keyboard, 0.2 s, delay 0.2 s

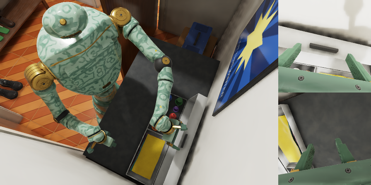R -222 1168 138, 22 97 -11, -88 24 42, 50. L 174 1051 147, 58 77 -27, -42 0 -91, 105. Base. Camera 1299, -4 93 36, 100 5 0

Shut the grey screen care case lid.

L> d5 f7 s1
